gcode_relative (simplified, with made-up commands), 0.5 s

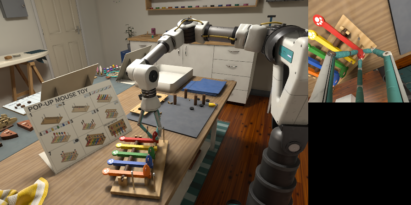R 509 -37 78, -6 -1 -100, -96 -27 6, 18, tips 0 -12 197, 15 10 199, -14 9 199. Base. Camera 313 690 612, 23 -87 -44, -97 -23 -4

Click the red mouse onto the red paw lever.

G91 G1 X-0.6 Y0.4 Z-14.2 A0.0 B0.0 C0.0 S55.7
M100 (thumb) 0.0 -1.0 1.0
M100 (index) -0.1 1.2 0.8
M100 (middle) 0.3 1.2 0.8
